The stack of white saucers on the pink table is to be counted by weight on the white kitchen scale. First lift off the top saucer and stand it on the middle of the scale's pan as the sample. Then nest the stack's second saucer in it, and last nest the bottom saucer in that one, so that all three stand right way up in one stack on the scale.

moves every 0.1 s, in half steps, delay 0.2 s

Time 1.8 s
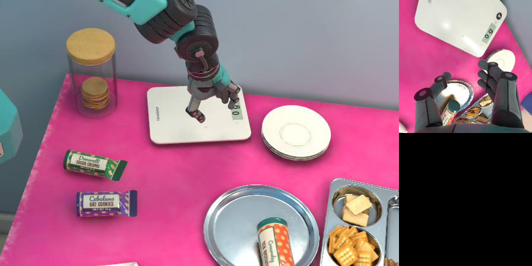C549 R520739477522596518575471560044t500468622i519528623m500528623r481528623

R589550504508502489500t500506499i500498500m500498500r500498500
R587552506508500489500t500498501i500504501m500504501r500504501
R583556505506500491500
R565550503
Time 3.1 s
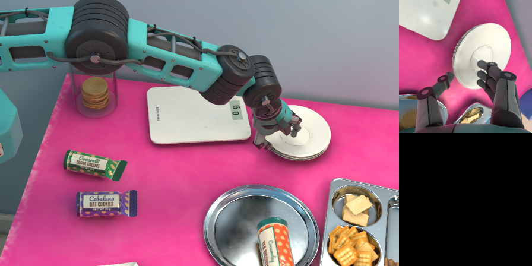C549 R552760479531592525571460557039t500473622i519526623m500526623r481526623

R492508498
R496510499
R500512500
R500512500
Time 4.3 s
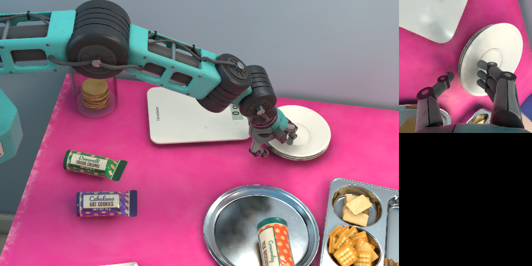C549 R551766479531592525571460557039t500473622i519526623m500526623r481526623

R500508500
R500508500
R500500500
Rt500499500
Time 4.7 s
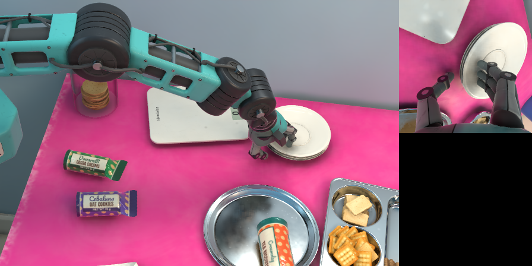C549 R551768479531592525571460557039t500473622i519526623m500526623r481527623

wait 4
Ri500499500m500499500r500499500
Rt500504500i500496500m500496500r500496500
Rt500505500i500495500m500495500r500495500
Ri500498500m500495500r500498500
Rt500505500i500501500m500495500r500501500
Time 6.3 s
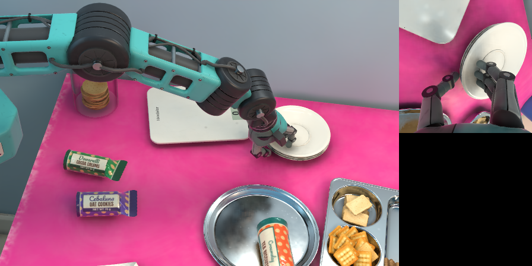C549 R551768479532591525571460557024t500483622i519525623m500522624r481525623

Rt500501499i500498499m500498499r500498499
Rt500504498i500496499m500495499r500496499
Rt500506497i500495499m500494499r500495499
Rt500508497
Rt500509497i500496500m500495499r500496500
Rt500510496i500496499
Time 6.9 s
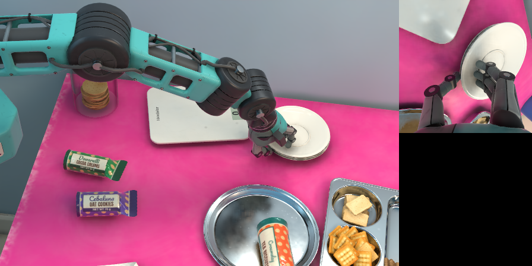C549 R551768479532591525571460557019t500486621i519524623m500520623r481524623

Rt500510496i500495499m500495499r500495499
Rt500511496
hold
hold
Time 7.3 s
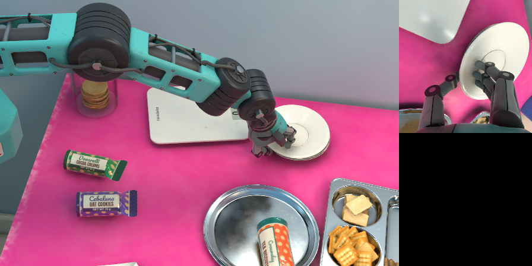C549 R551768479532591526571459557017t500486621i519522623m500518623r481522623

hold
Rr500497500
hold
hold
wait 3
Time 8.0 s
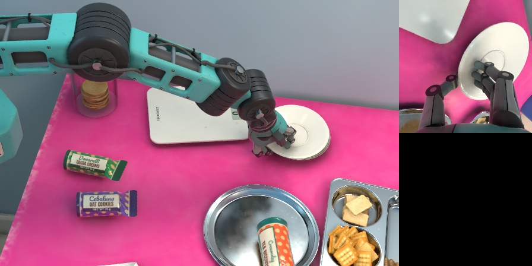C549 R551768479532591526571459557014t500488621i519521622m500516623r481521622

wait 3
R497500495
R494500491
R491500484
R488502479t500506497i500497500
R486504477t500503498i500498500
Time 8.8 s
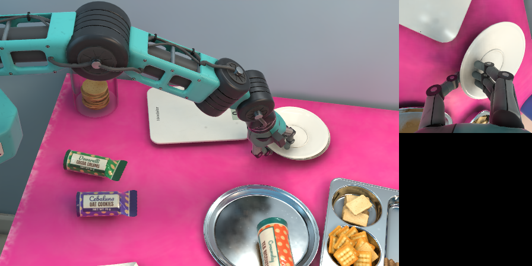C549 R551767478532591526571459557013t500490621i519521622m500518623r481522623

R491504484
Rt500501499i500499500m500498499r500498499
hold
R500500500500500500500
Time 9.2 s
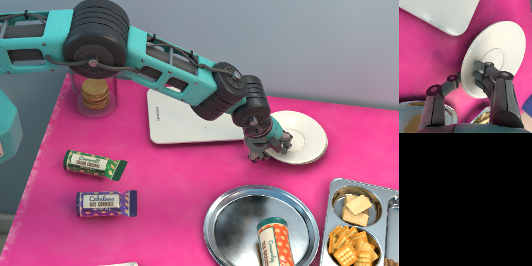C549 R549767475532591526571459557013t500490620i519521623m500518623r481523623

Rr500497500
Ri500498500m500497499
Rt500503499i500498500m500496499
Rt500504499i500497500r500497500
Rt500505498m500495499r500496499
Rt500506498i500497499
Rt500506497i500496499m500495499r500495499
R498502498t500508497i500495499m500494499r500494499
R497502495
R496502491m500494498
R493502486r500494499
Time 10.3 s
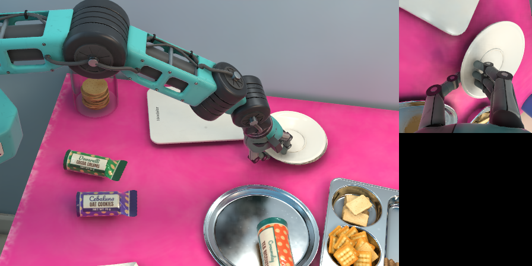C549 R549767475532591526571459557013t500490620i519520623m500518623r481521623

R491504482
R490504481
R491504482
R493504486497500504500
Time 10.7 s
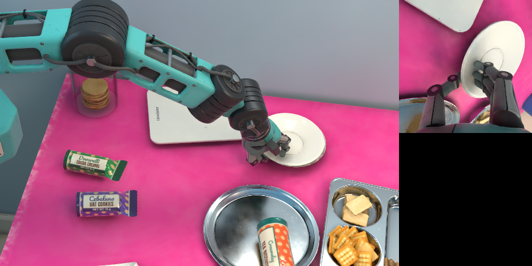C549 R548767472533591526571458557012t500491620i519520623m500518623r481522623

R494506489
hold
R497506495500502502500
hold
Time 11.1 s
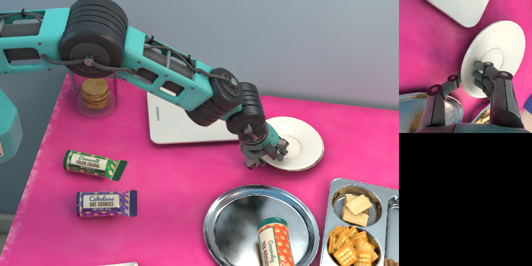C549 R547767470532591526571459558013t500491620i519520623m500518623r481522623

hold
hold
hold
hold
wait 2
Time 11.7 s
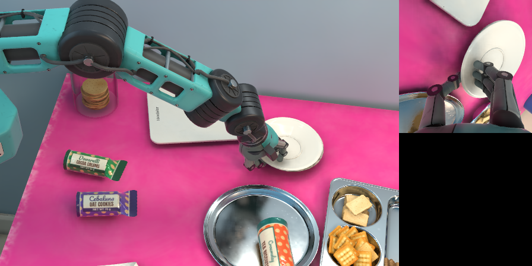C549 R546767469532591526571459557012t500491620i519520623m500518623r481522623

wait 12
R498504500t500505497i500496499m500494498r500495499
R496504497t500496500i500501500m500500499r500499500
R496502497t500484501i500506500m500507500r500505500
R495502497t500480501i500508500m500510500r500507500
R496498497t500482501i500507500m500510500r500506500
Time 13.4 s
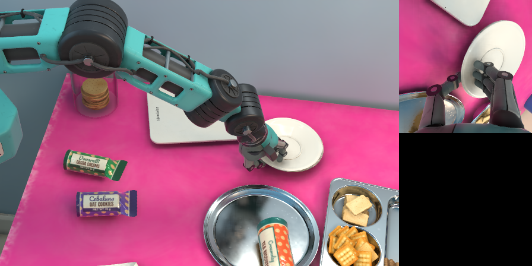C549 R546767469532591526571459557015t500489620i519521623m500519623r481523623

R496494497m500506500r500504500
R498490498m500502500r500501500
R498486500500500502500
R500478500495504505500t500499500
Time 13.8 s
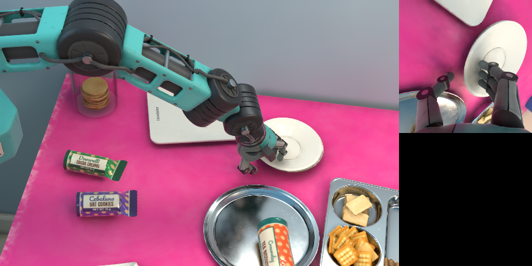C549 R545767468532591525571460557042t500472622i519528623m500529623r481529623

R502474502492508511500
R502476511488514518500
R501484516487522522500
R497492524488526520500
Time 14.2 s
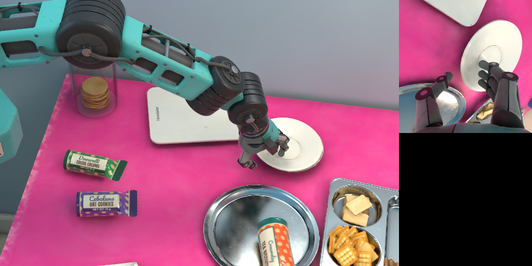C549 R545762468527594520576466556044t500470622i519529623m500529623r481529623

R497498522488526518500
R498500520491522514500
R499502514494516511500
R498500508497508505500
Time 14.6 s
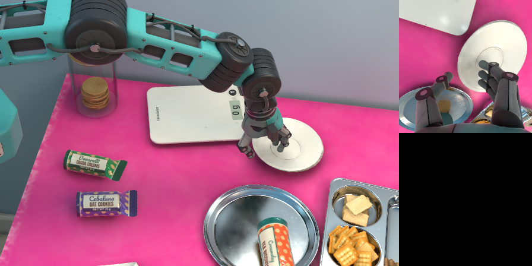C549 R545761473516598508589482543044t500470622i519529623m500529623r481529623

hold
hold
hold
R500504500
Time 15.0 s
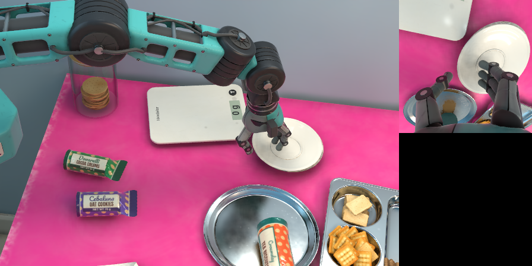C549 R544761474513599506591486538044t500470622i519529623m500529623r481529623

R500508500
R502512500
R502512500
R500512500
R500510500
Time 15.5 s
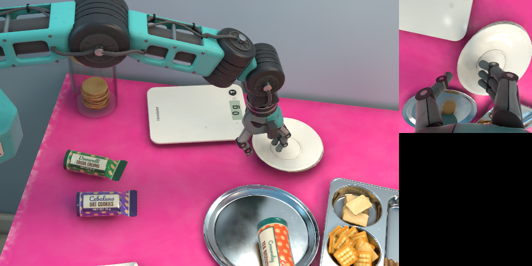C549 R544762474513599506591486538044t500470622i519529623m500529623r481529623

R500510500
R500510500
R500510500
R500510500
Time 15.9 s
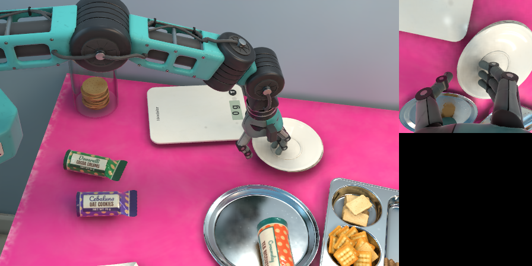C549 R544764474513599506591486538044t500470622i519529623m500529623r481529623

R500510500
R500508500
R500508500
R500500500
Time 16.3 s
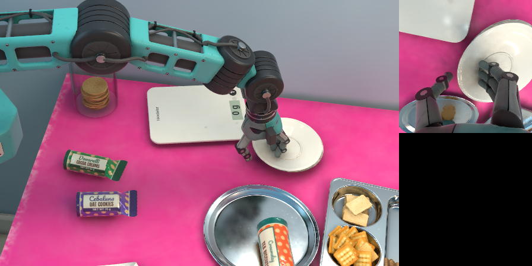C549 R544767474513599506591486538044t500470622i519529623m500529623r481529623

hold
hold
hold
hold
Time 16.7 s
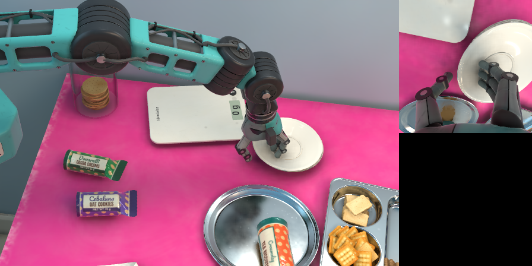C549 R544767474513599506591486538044t500470622i519529623m500529623r481529623

hold
R500496500t500502500i500498500m500498500r500498500
R500494500498502502500t500505500i500495500m500495500r500495500
R500494500m500495500
R500498500t500505500i500496500m500495500r500495500
Rt500505500i500496500m500495500r500495500
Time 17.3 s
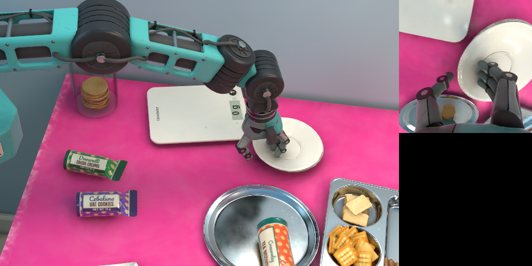C549 R544766474512599505592487538039t500472622i519526623m500526623r481526623

Rt500505500i500496500m500495500r500495500
Rt500505500i500496500m500495500r500500501
Rt500505500i500496500m500495500r500501500
Rt500505500i500496500m500495500
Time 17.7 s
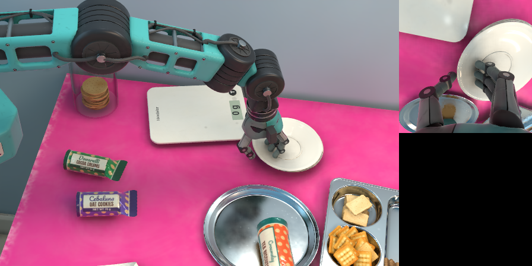C549 R545766474512599505592487538028t500477622i519522623m500521623r481522623

Rt500505500i500495500m500495500
Rt500501500m500495500
Rt500499500i500495500m500499500
Ri500494500
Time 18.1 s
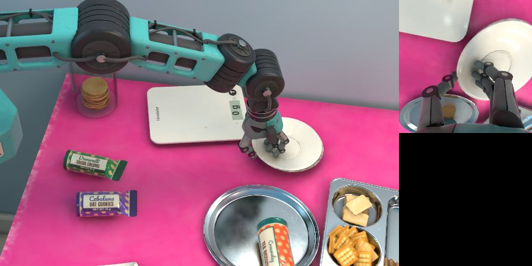C549 R544766474513599505592487538020t500481622i519521623m500516624r481523623

Rm500500499
Ri500494500
Ri500493500
Ri500493499
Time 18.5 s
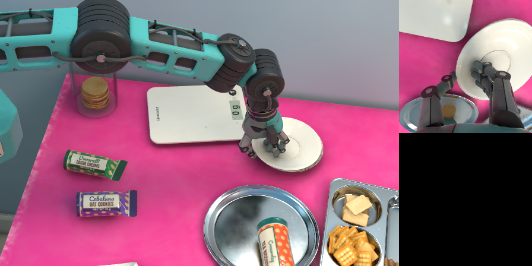C549 R545765474513599505592486538021t500479622i519519624m500516623r481523623

Ri500492499
Ri500492499
Ri500492499
Ri500491499
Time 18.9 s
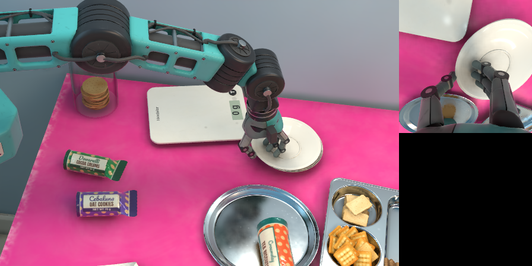C549 R545765474513599505592486537022t500479622i519518624m500516623r481523623

hold
Ri500491498
Ri500490498
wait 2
Ri500490498
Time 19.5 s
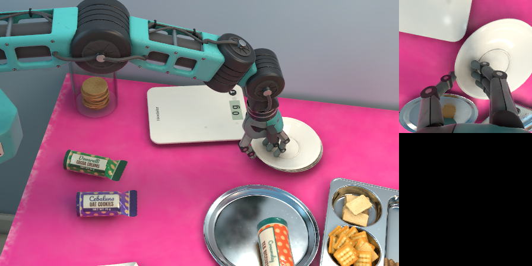C549 R545765474513599505592486537023t500478622i519516625m500516623r481523623

Ri500490498
hold
Ri500490498
Ri500489498
hold
Rt500503499i500489498
Rt500505499i500492497m500499500r500499500
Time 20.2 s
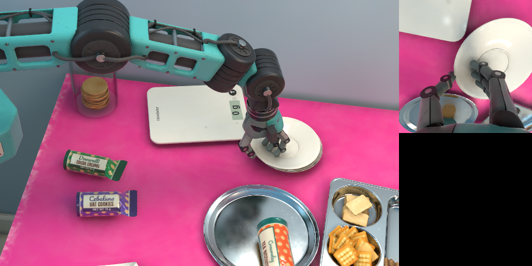C549 R545765474513599505592486537024t500477623i519514626m500516623r481523623

Rt500510497i500490496m500497499r500496499
Rt500516494i500487494m500494498r500493498
Rt500517494m500494498r500493498
Ri500486495
hold
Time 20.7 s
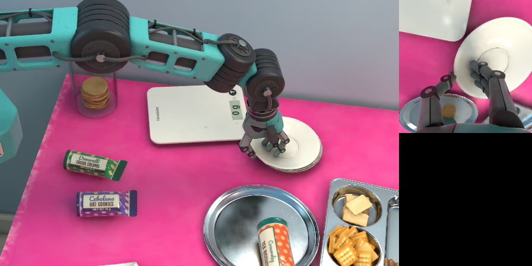C549 R545765474513599505592486537020t500478622i519514625m500513622r481520622

R494506501i500487496
R490504500t500513495
R488502498
R487500495500498502500
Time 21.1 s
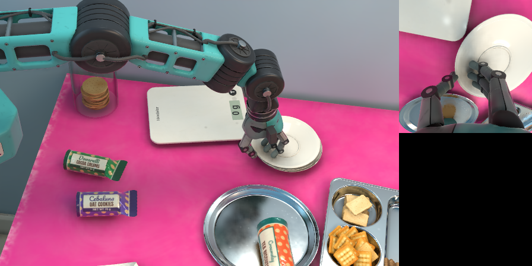C549 R545765474513599506592485537014t500481622i519513624m500510621r481517621

R487498495504498491500
R488498498508500479500
R488496498510500471500
R490494498510500469500
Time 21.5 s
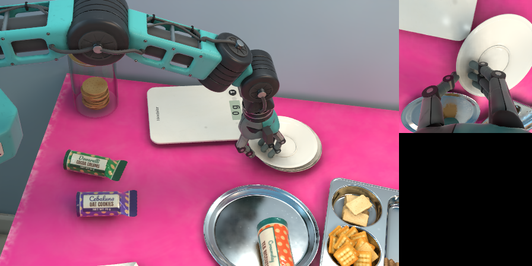C549 R543764473517598507591482537012t500483621i519512624m500510621r481517621

R490492498513498468500t500508497i500489497m500498500r500498500
R491494496513500468500t500508498i500490497m500497500r500498500
R493494496513500468500t500507498i500491497r500498500
R492494498512500470500t500507498i500491497m500497500r500497500
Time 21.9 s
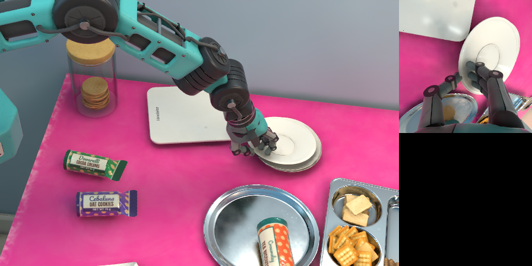C549 R541763473538591516584459535006t500488619i519507623m500509621r481516621

R493496496513500468500i500491497m500497500r500497500
R492496498513498468500t500506498i500491497m500497499r500497500
R495496497515500468500t500506498i500491497m500496499
R495496497514500470500t500507498i500491497r500498500
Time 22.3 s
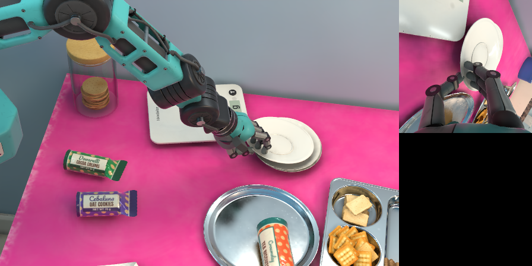C549 R540762472558578523572437530001t500491619i519504623m500507621r481513621

R498484500508500479500i500491497r500498500
R502466500t500507497i500490496m500497499
R507442504t500507497m500496499r500498500
R509428504t500507497
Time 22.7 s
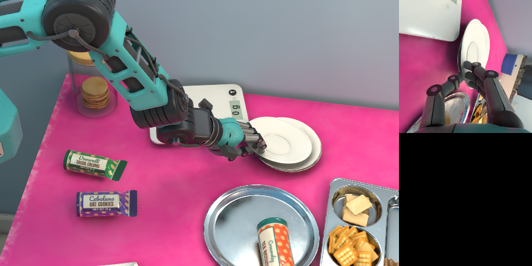C549 R539760472572563530558422524000t500492619i519503624m500505621r481511621

R511418506
R511418506t500507497i500492497m500496498r500496499
R509434504i500493497m500495498r500495498
R508450502m500494497
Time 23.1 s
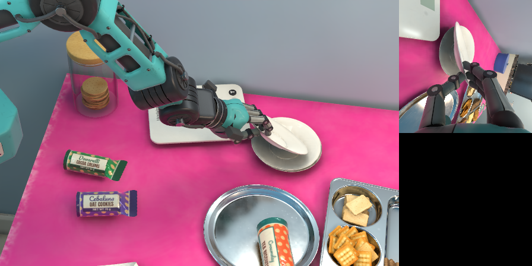C549 R541746473573562530557422524000t500493619i519501623m500505622r481511622

R506472501
R502488500
hold
hold
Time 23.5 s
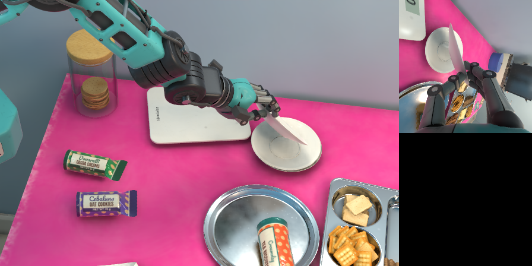C549 R542735473572562530558422524000t500493619i519501624m500506622r481511622

R488500508500494498500
R474502519500486498500
R457504530500478500500
R445506540502472500500
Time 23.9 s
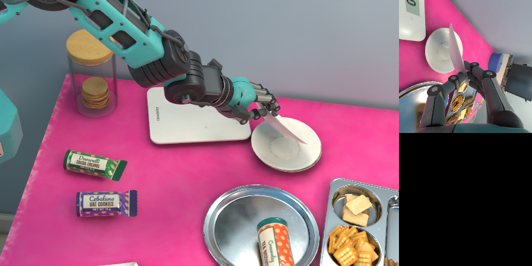C549 R541735474572562531557422525000t500493619i519501624m500506622r481511622

R433506547502468500500
R428508552502464500500
R427510554500462500500
R430512551500464500500
